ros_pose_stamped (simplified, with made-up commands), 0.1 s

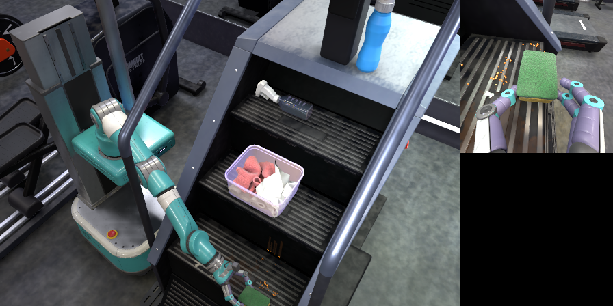R 776 -108 21, 83 7 -55, 17 -98 13, 52, tips 0 -31 122, 10 41 123, -10 30 123. Camera 1078 -529 1252, -43 51 -74, 76 65 0
pose: {position: {x: 0.7765, y: -0.1080, z: 0.0214}, orientation: {x: 0.874, y: 0.107, z: 0.473, w: 0.018}}
gripper: {position: 0.0517}
thumb: {thumb_x: 0.0000, thumb_y: -0.0309, thumb_z: 0.1225}
index: {index_x: 0.0097, index_y: 0.0405, index_z: 0.1228}
middle: {middle_x: -0.0097, middle_y: 0.0300, middle_z: 0.1232}

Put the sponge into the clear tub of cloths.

pose: {position: {x: 0.7839, y: -0.1086, z: 0.0210}, orientation: {x: 0.855, y: 0.096, z: 0.509, w: 0.021}}
gripper: {position: 0.0488}
thumb: {thumb_x: 0.0000, thumb_y: -0.0288, thumb_z: 0.1223}
index: {index_x: 0.0097, index_y: 0.0409, index_z: 0.1228}
middle: {middle_x: -0.0097, middle_y: 0.0277, middle_z: 0.1231}
